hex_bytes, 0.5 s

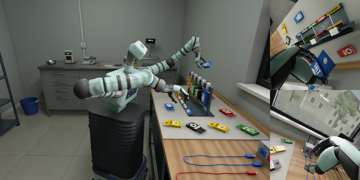R 222 303 718, 49 86 15, 82 -41 -39, 34, tips 12 16 104, 18 63 105, 3 63 105. L 566 235 1309, 78 63 1, 52 -65 56, 51, tips 12 -6 104, 18 -69 105, 3 -70 105. Base. Camera 538, 0 33 94, 100 0 0

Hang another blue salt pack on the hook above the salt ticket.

8008008008008008009278008008008008008008008008006A956C65E74374FC698DF800800800800800800800800800800800800
